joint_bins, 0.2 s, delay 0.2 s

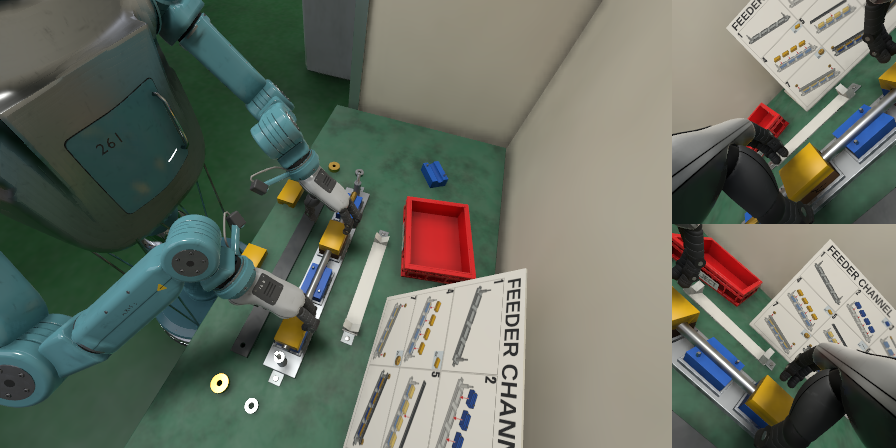R joints 39 26 -38 114 17 -94 43, 508 -154 89, -1 0 -100, 100 1 -1, 66, tips 15 6 125, 21 87 125, 4 87 125. L joints 44 12 -47 106 8 -98 49, 508 57 89, 0 1 -100, -100 0 0, 66, tips 15 -6 124, 21 -87 126, 4 -87 125. Torso joints 312. Base. Camera 637 -288 634, -17 53 -83, 94 35 3

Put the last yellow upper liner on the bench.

126 128 127 125 126 132 128 128 128 133 128 128 123 128 128 123 128 126 128 127 125 127 132 129 126 128 124 128 128 133 128 128 133 128 128 128 128 128
